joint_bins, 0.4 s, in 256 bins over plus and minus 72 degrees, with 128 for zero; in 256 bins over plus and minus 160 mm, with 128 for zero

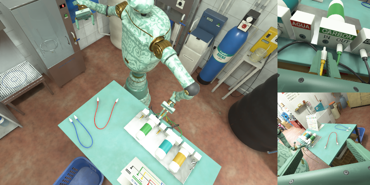R joints -9 57 36 126 -80 88 -51, 331 -286 435, 33 89 -31, 86 -41 -29, 110. L joints -1 82 -100 105 -43 -88 6, 129 508 37, 79 20 -57, 25 -97 0, 14. Torso joints 501. Base. Camera 636 741 1186, -36 -38 -85, -82 56 9

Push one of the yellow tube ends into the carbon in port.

128 128 128 128 128 128 128 255 128 128 128 128 128 128 128 0 128 128 128 128
